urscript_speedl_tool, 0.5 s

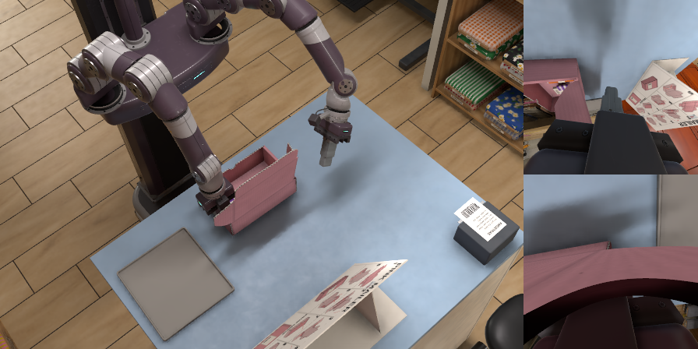R -214 1527 882, 9 99 -6, -79 3 -61, 13. L 75 1418 976, -22 82 -52, 57 -32 -76, 0. Base. Camera 1584, -6 83 55, 100 7 0

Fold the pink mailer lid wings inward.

speedl(in_tool([-0.001, 0.000, 0.000, 0.00, 0.00, 0.00]), a=5) # right
rq_move(255) # right
speedl(in_tool([-0.016, 0.000, 0.010, 0.02, -0.04, -0.01]), a=5) # left
rq_move(255) # left
set_base([0.000, 0.000, 0.000])
